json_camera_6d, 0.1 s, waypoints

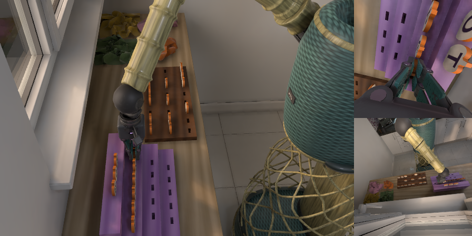R -141 110 1197, -1 72 70, -100 4 -5, 8. Camera 1026, 1 -72 -69
{"arm": {"position": [-0.141, 0.110, 1.197], "rotation": [0.064, 0.695, -0.716, -0.998, 0.039, -0.050], "gripper": 0.008}}

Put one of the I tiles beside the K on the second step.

{"arm": {"position": [-0.140, 0.111, 1.197], "rotation": [0.066, 0.695, -0.716, -0.998, 0.039, -0.054], "gripper": 0.021}}
